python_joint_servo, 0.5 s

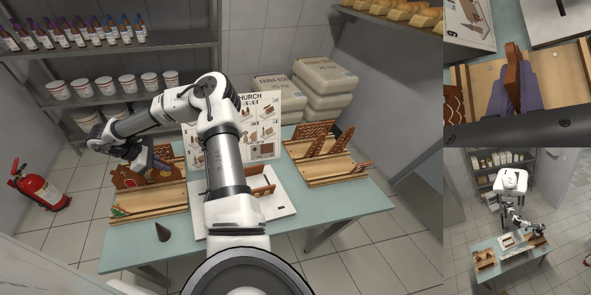R joints -20 109 -115 96 -80 103 169, 558 345 107, 32 -55 -77, -87 -50 0, 8. Torso joints 674. Base. Head 19 47. Camera 245 26 638, 64 22 -73, 32 -95 0
arm.servo_j([-0.342, 1.894, -2.013, 1.683, -1.402, 1.797, 2.942])
arm.gripper.move(0.008)
torso.move(0.674)
base.move(0.000, 0.000, 0.000)
head.move(0.331, 0.821)

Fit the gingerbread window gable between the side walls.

arm.servo_j([-0.306, 1.963, -1.961, 1.713, -1.363, 1.831, 2.891])
